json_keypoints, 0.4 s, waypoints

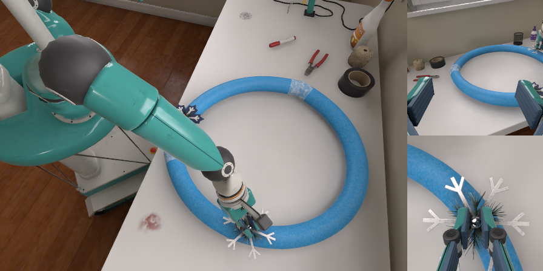R 361 -719 102, 15 -57 -81, -97 -25 0, 14. L 419 0 333, 48 -87 -7, -87 -47 -17, 96. Camera 230 -723 722, 21 42 -88, 89 -45 -1
{"right": {"points": [342.7, -651.5, 199.5, 377.2, -715.2, 102.3, 344.0, -723.8, 102.2]}, "left": {"points": [361.3, 104.5, 341.1, 368.7, -27.3, 323.0, 469.5, 26.7, 342.4]}}

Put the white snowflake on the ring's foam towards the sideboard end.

{"right": {"points": [342.5, -651.5, 192.8, 370.2, -717.2, 95.7, 350.3, -722.3, 95.7]}, "left": {"points": [361.2, 104.5, 341.1, 368.6, -27.3, 323.0, 469.4, 26.7, 342.4]}}
